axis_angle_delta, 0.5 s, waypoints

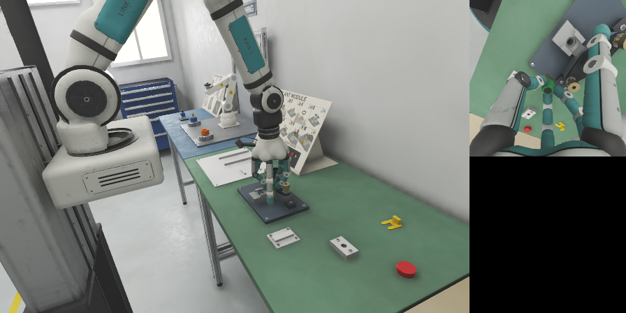R 465 24 107, 0 -1 -100, 98 -21 0, 17, tips 0 -16 146, 98 -32 141, 10 14 146, -10 13 147, -89 -29 145. Base. Camera 161 -628 515, 27 88 -40, 94 -33 -11

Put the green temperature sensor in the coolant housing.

position: -0.7 8.2 -2.1; rotation: 0.01 0.02 1.00 13.8; gripper: 0.2; thumb: 0.0 0.9 -0.5; index: 0.2 -0.1 -0.2; middle: -0.4 -0.6 -0.3; ring: 0.5 -0.7 -0.4; little: 0.0 0.0 0.0
base: 0.0 0.0 0.0
